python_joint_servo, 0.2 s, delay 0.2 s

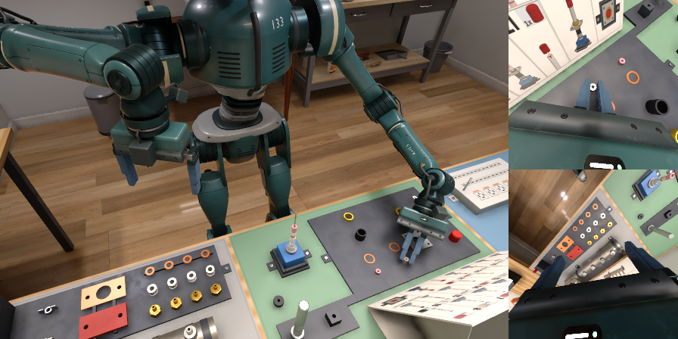R joints 130 59 -119 114 -70 89 -100, 399 -273 1142, 0 -1 -100, 50 86 -1, 110. L joints 23 37 -25 72 -101 54 -59, 553 266 826, 45 -55 -71, -79 -62 -2, 12. Torso joints 472. Base. Camera 829 -256 1539, -69 25 -68, 34 94 0
right.servo_j([2.267, 1.035, -2.071, 1.992, -1.228, 1.551, -1.749])
right.gripper.move(0.110)
left.servo_j([0.396, 0.642, -0.431, 1.261, -1.768, 0.936, -1.024])
left.gripper.move(0.012)
torso.move(0.472)
base.move(0.000, 0.000, 0.000)

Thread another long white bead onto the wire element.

right.servo_j([2.266, 1.035, -2.071, 1.992, -1.229, 1.550, -1.749])
left.servo_j([0.393, 0.692, -0.412, 1.444, -1.799, 1.020, -0.886])
left.gripper.move(0.007)
